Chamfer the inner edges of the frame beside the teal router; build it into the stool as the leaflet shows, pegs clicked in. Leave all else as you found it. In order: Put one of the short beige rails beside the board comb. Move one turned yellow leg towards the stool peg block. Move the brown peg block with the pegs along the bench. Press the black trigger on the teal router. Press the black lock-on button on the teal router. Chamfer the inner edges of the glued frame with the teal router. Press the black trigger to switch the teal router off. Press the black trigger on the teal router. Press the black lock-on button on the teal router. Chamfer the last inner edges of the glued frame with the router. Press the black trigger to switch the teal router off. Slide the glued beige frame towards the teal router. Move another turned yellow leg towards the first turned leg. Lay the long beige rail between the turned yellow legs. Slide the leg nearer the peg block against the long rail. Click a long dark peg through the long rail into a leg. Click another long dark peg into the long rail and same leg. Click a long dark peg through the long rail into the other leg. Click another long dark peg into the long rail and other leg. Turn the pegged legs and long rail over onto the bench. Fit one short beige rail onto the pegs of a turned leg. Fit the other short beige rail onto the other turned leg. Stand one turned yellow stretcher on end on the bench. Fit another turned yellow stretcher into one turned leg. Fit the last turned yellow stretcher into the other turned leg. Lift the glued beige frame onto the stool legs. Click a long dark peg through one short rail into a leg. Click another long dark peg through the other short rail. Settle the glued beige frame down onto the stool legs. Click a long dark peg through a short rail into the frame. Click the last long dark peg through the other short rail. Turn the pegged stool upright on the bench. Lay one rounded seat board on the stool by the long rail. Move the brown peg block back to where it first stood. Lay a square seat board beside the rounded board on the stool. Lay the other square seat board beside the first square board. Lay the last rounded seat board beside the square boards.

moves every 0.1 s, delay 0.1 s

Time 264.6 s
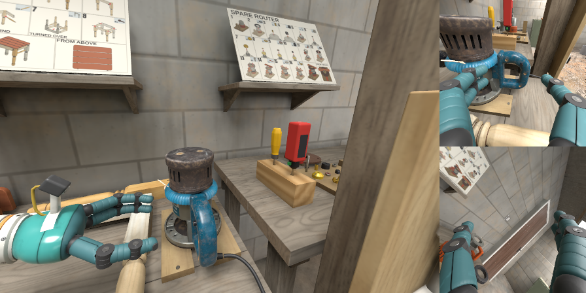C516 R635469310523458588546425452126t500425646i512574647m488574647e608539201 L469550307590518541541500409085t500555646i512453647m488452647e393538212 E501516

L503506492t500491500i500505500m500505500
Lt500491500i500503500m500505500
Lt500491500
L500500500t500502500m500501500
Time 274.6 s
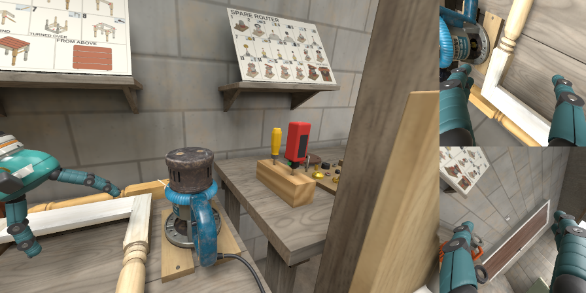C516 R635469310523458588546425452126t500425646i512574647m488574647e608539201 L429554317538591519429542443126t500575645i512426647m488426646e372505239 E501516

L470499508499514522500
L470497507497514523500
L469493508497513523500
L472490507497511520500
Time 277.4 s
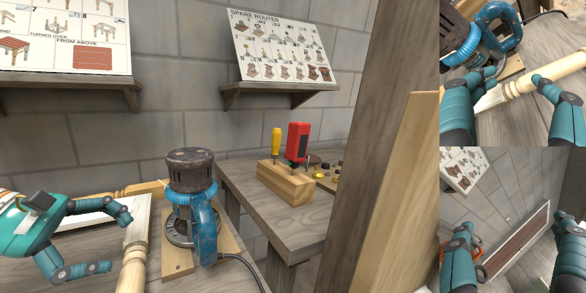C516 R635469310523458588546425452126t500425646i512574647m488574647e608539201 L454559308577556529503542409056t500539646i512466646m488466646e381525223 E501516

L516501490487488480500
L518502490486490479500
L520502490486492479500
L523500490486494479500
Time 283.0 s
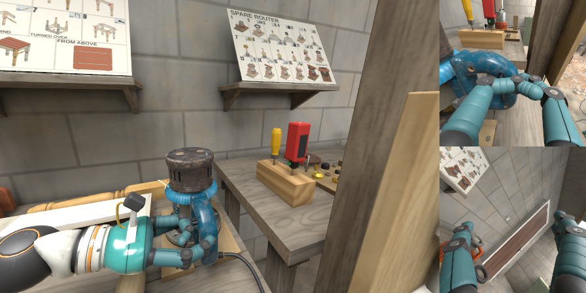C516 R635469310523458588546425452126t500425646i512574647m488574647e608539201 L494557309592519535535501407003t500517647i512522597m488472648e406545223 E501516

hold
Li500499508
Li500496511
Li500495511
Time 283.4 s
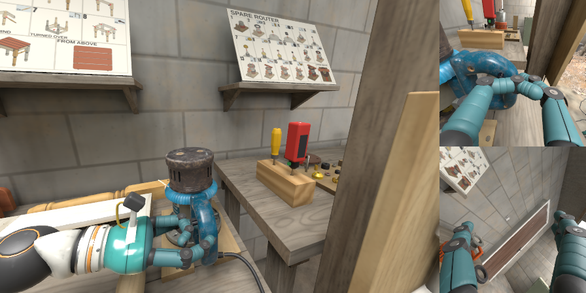C516 R635469310523458588546425452126t500425646i512574647m488574647e608539201 L494557309592519535535501406003t500517647i512522598m488472648e406545223 E501516

Li500496510
Li500498508
Li500498508
Li500496509
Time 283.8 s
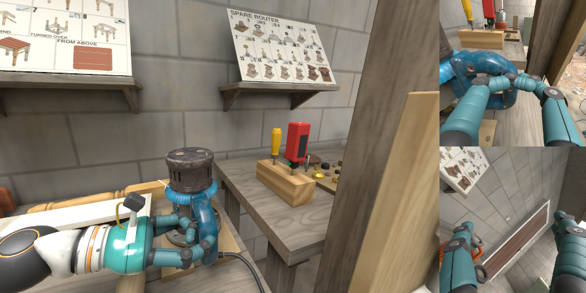C516 R635469310523458588546425452126t500425646i512574647m488574647e608539201 L494557309592519535535501406005t500517647i512518611m488472648e406545223 E501516

hold
hold
hold
hold
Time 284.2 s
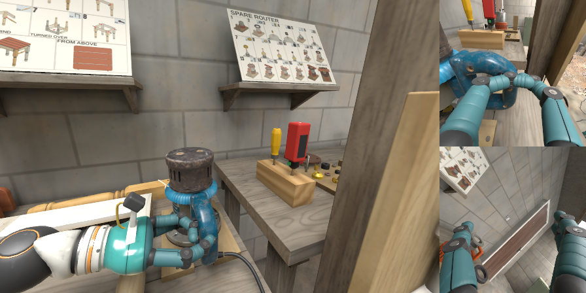C516 R635469310523458588546425452126t500425646i512574647m488574647e608539201 L494557309592519535536501407004t500516647i512518616m488471648e407545222 E501516

hold
Lt500506498i500495508m500486500
Lt500513499i500494509m500482500
Lt500513499i500492510m500481500
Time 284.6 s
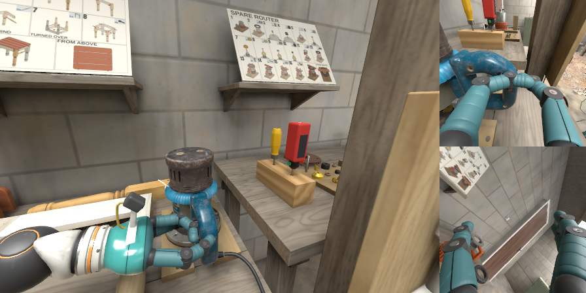C516 R635469310523458588546425452126t500425646i512574647m488574647e608539201 L494557309592519535536501407006t500517647i512518617m488469648e407545222 E501516

Lt500513498i500490511m500490500
Lt500512497i500488512m500502500
Lt500506497i500485513m500507500
Lt500504499i500484512m500507500
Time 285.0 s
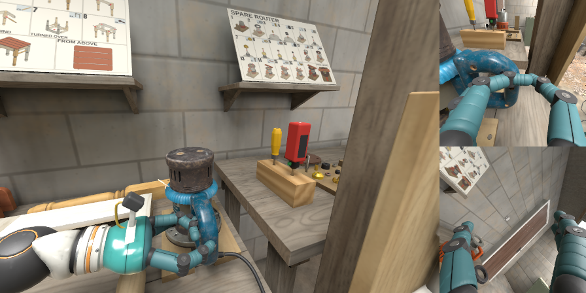C516 R635469310523458588546425452126t500425646i512574647m488574647e608539201 L493557310591519536537501407031t500533645i512517622m488453648e406545222 E501516

Lt500503501i500484512
L501500505i500485511
Li500488508
Li500498501m500501500
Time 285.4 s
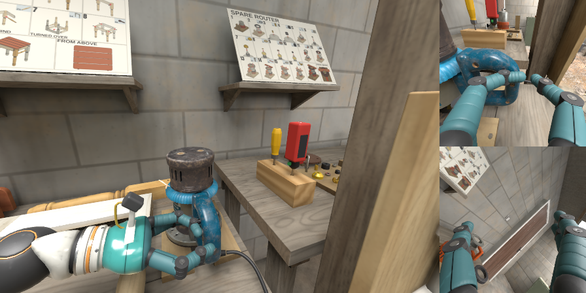C516 R635469310523458588546425452126t500425646i512574647m488574647e608539201 L493558310591519537537501407037t500538645i512508630m488460648e406545222 E501516

Li500502498
hold
hold
hold
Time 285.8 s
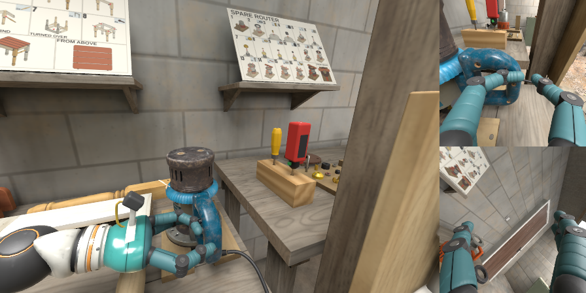C516 R635469310523458588546425452126t500425646i512574647m488574647e608539201 L493558311591519537537501407038t500539645i512508629m488460648e407545222 E501516

L496498497i500500499
L489497495i500501499
L482496493m500500499
L479495491m500499499
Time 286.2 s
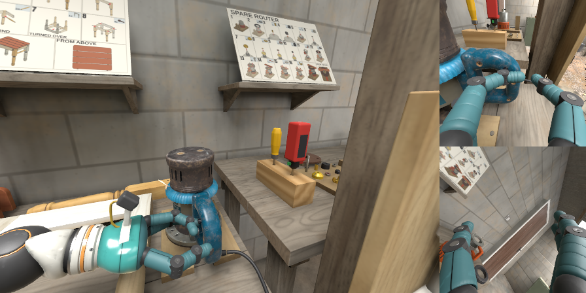C516 R635469310523458588546425452126t500425646i512574647m488574647e608539201 L490557310591519537537501407037t500539645i512509628m488460648e405544221 E501516

L476495491
L476495490m500499499
L477496491m500499499
L478495491
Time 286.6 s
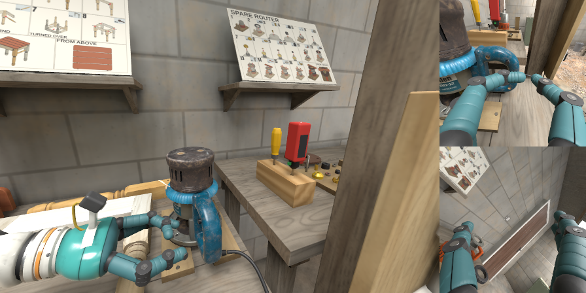C516 R635469310523458588546425452126t500425646i512574647m488574647e608539201 L480555305591519536537501407037t500539645i512509628m488460647e399542215 E501516

L481496492
L486497495
L493499497
L498500499
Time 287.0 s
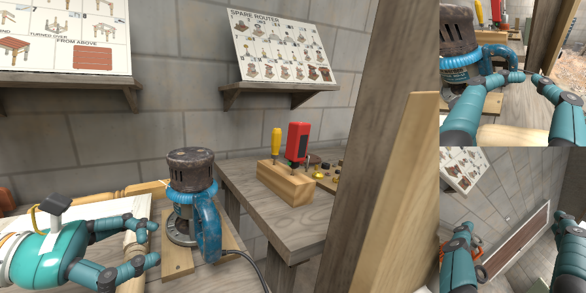C516 R635469310523458588546425452126t500425646i512574647m488574647e608539201 L472553302591519536537501407038t500539645i512509628m488459647e395540210 E501516

hold
hold
hold
hold
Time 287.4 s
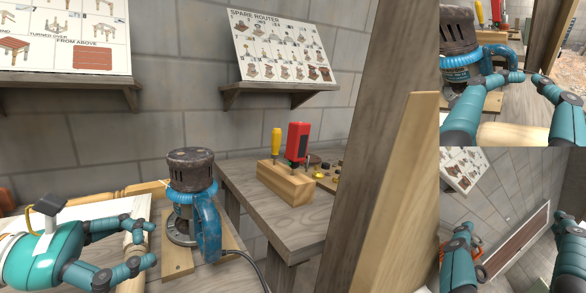C516 R635469310523458588546425452126t500425646i512574647m488574647e608539201 L472553302591519536537501407038t500539645i512509628m488459647e395540210 E501516

hold
hold
hold
hold
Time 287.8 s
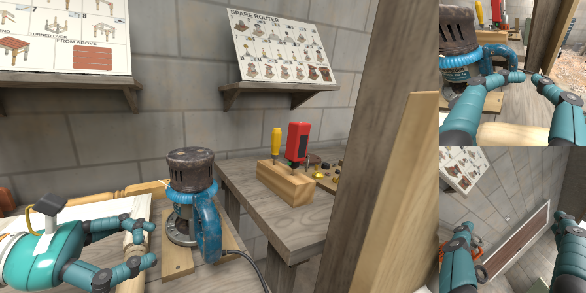C516 R635469310523458588546425452126t500425646i512574647m488574647e608539201 L472553302591519536537501407038t500539645i512509628m488459647e395540210 E501516

hold
hold
hold
hold
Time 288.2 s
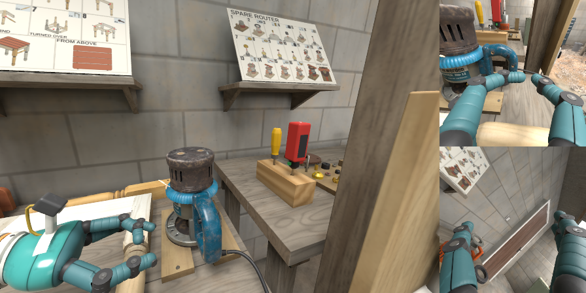C516 R635469310523458588546425452126t500425646i512574647m488574647e608539201 L472553302591519536537501407038t500539645i512509628m488459647e395540210 E501516

hold
hold
hold
hold
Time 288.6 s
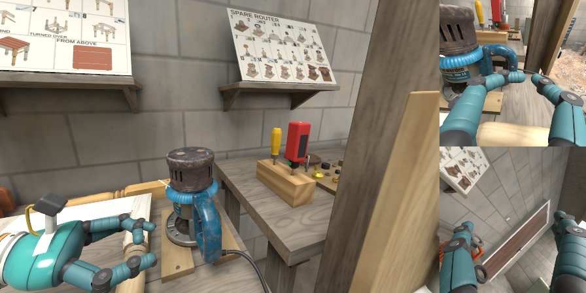C516 R635469310523458588546425452126t500425646i512574647m488574647e608539201 L472553302591519536537501407038t500539645i512509628m488459647e395540210 E501516

hold
hold
Lt500503501i500495504m500496500
Lt500520501i500471517m500481500
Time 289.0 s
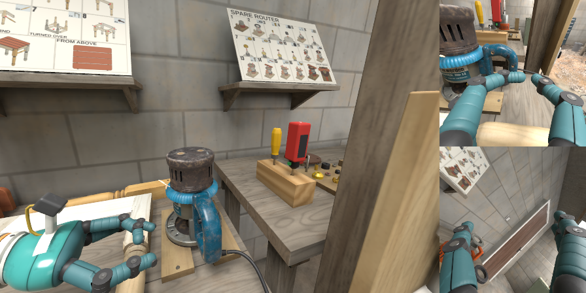C516 R635469310523458588546425452126t500425646i512574647m488574647e608539201 L472553302591519536537501407038t500539645i512509628m488459647e395540210 E501516

Lt500542495i500436521m500462495
Lt500553484i500403501m500448485
Lt500544480i500416485m500459484
Lt500525484i500448479m500474485
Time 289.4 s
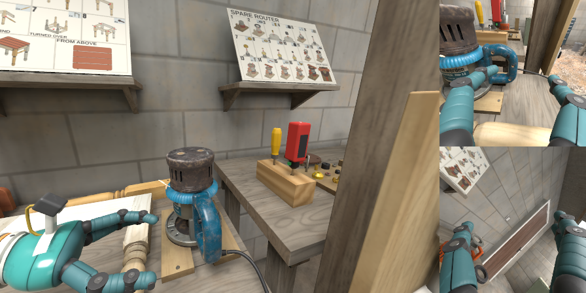C516 R635469310523458588546425452126t500425646i512574647m488574647e608539201 L472553302591519536537501407122t500577642i512451651m488424643e395540210 E501516

Lt500510492i500478485
hold
Lt500505495
hold
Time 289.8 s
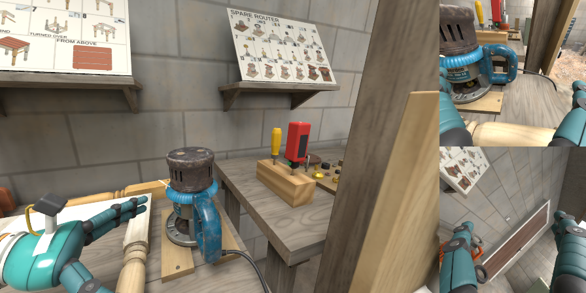C516 R635469310523458588546425452126t500425646i512574647m488574647e608539201 L472553302591519536537501407126t500600628i512399630m488399629e395540210 E501516

hold
hold
L496495509501496498500t500491507i500510506m500510506
L492491519502492497500t500488510i500513508m500513508
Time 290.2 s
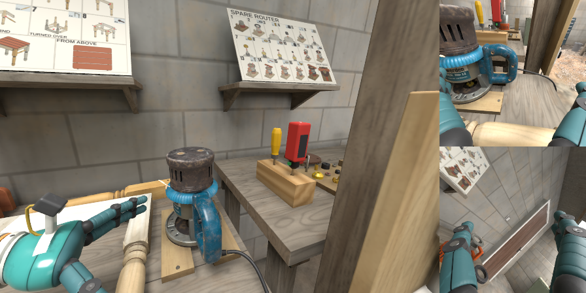C516 R635469310523458588546425452126t500425646i512574647m488574647e608539201 L472553302591519536537501407126t500602626i512399630m488399629e395540210 E501516

L489487526503489496500t500488510i500513509m500513509
L486485531504487494500t500488509i500511507m500511507
L485484534504486494500t500495503i500503502m500503502
L486484533504486494500t500486507i500511505m500511505
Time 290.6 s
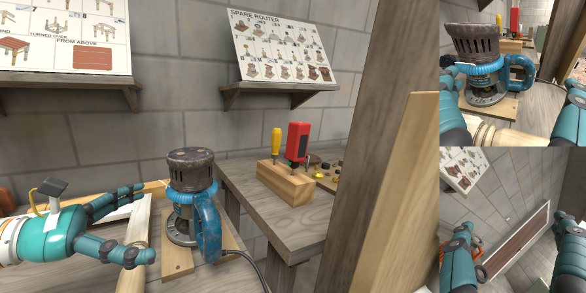C516 R635469310523458588546425452126t500425646i512574647m488574647e608539201 L467547313585511551551502414126t500589637i512413639m488413639e398542211 E501516

L488486528504488495500t500499501i500501501m500501501
L491491520503491496500t500491505i500508504m500508504
L495495511501495498500t500503499i500499500m500499500
Lt500495502i500504502m500504502
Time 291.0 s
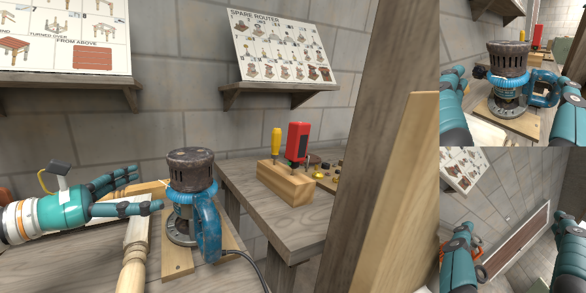C516 R635469310523458588546425452126t500425646i512574647m488574647e608539201 L461541326576502565565502424126t500582641i512418642m488418642e403544214 E501516

Lt500504498i500497499m500497499
Lm500498499
hold
hold
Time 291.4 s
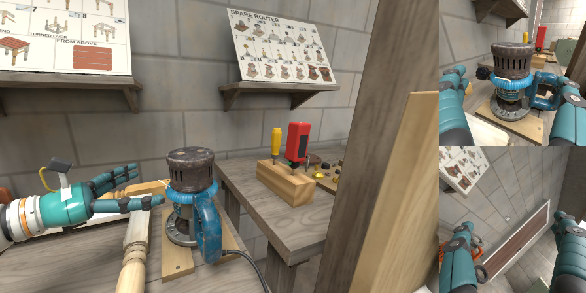C516 R635469310523458588546425452126t500425646i512574647m488574647e608539201 L461541327575501566566501425126t500582641i512419642m488419642e403544215 E501516

hold
hold
hold
hold
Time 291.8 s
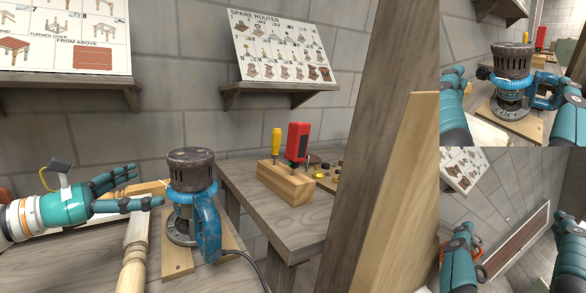C516 R635469310523458588546425452126t500425646i512574647m488574647e608539201 L461541327575501566566501425126t500583640i512418642m488418642e403544214 E501516

hold
hold
hold
hold
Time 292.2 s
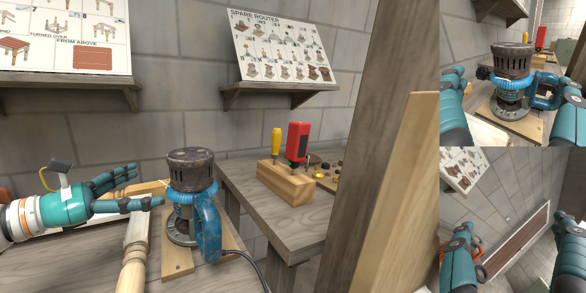C516 R635469310523458588546425452126t500425646i512574647m488574647e608539201 L461541327575501566566501425126t500583640i512418642m488418642e403544214 E501516

hold
hold
hold
hold
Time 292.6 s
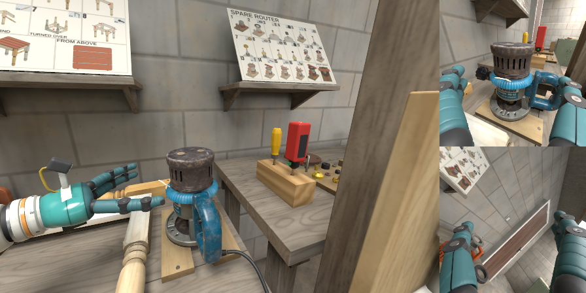C516 R635469310523458588546425452126t500425646i512574647m488574647e608539201 L461541327575501566566501425126t500583640i512418642m488418642e403544214 E501516

hold
hold
hold
hold
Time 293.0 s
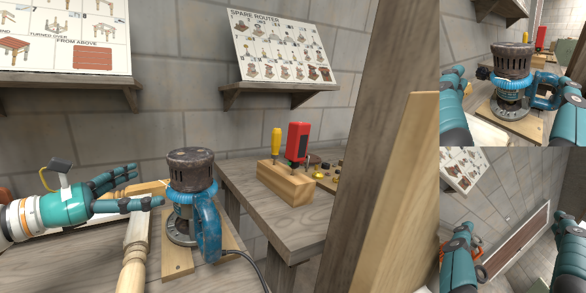C516 R635469310523458588546425452126t500425646i512574647m488574647e608539201 L461541327575501566566501425126t500583640i512418642m488418642e403544214 E501516

hold
hold
hold
hold
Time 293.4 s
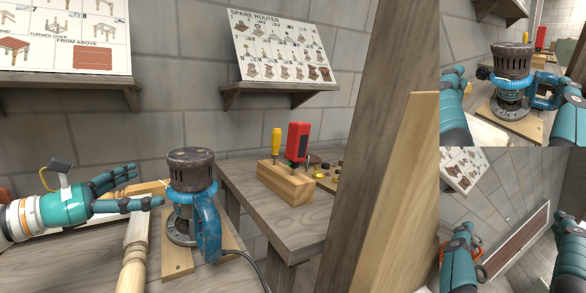C516 R635469310523458588546425452126t500425646i512574647m488574647e608539201 L461541327575501566566501425126t500583640i512418642m488418642e403544214 E501516

hold
hold
hold
hold
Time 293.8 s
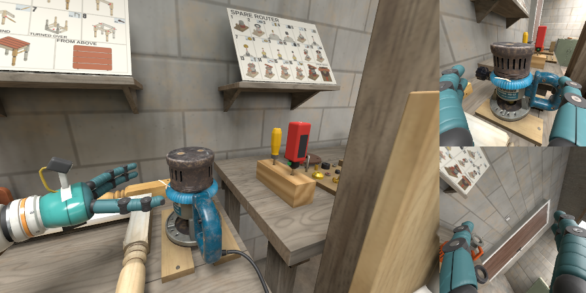C516 R635469310523458588546425452126t500425646i512574647m488574647e608539201 L461541327575501566566501425126t500583640i512418642m488418642e403544214 E501516

hold
hold
hold
hold
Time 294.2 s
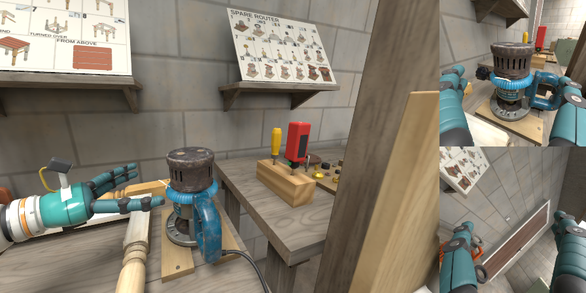C516 R635469310523458588546425452126t500425646i512574647m488574647e608539201 L461541327575501566566501425126t500583640i512418642m488418642e403544214 E501516

L507500506500499500500
L515501513
L522502519500498499500
L525502523
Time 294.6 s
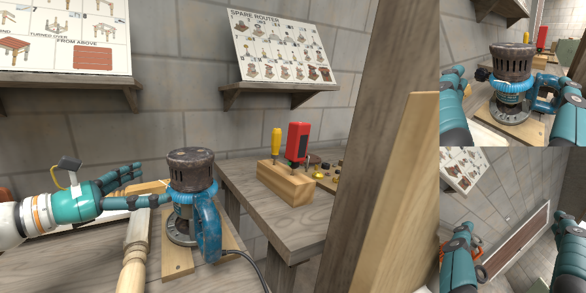C516 R635469310523458588546425452126t500425646i512574647m488574647e608539201 L464541329574501567567501426126t500583640i512418642m488418642e405545217 E501516

L526501523500498499500
L525501522500498499500
L522501519500498500500
L519501517
